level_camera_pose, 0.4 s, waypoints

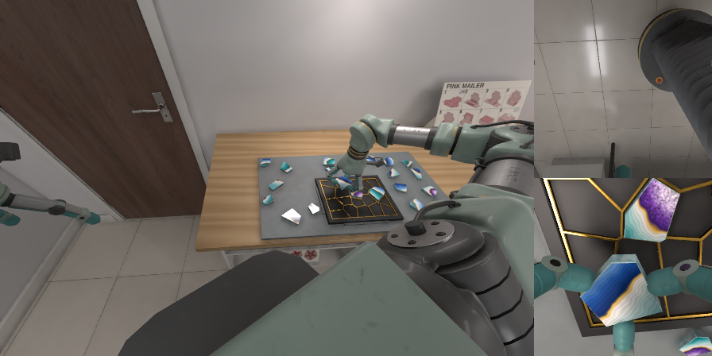R 292 553 464, 1 100 1, -56 1 -83, 43, tips 0 -32 134, 24 14 132, -25 15 132. L -380 295 125, 0 100 0, 86 0 52, 142, tips 0 82 147, 71 -41 147, -71 -41 147. Base. Head -31 48. Camera 611, 0 75 67, 100 0 0
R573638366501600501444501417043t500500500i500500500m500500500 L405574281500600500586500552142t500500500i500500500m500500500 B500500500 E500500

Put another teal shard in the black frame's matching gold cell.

R563641349500600500423500436028t500510495i491494496m510491495 E501500
